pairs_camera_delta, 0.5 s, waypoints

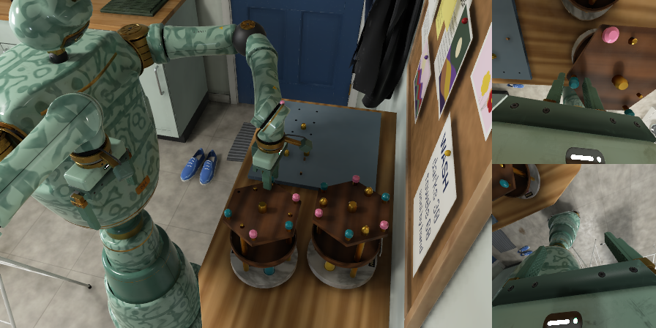R -261 72 788, 5 70 71, -41 66 -63, 110. L 65 40 1042, 5 70 71, -44 65 -62, 34. Base. Camera 1016, -5 -70 -71

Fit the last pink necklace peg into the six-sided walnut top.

R: position x=+0 y=+0 z=+0 | L: position x=-1 y=-35 z=-4 rotation rx=-0.1 ry=-2.0 rz=-2.0 | base forward=+0 left=+0 turn_left=+0.0
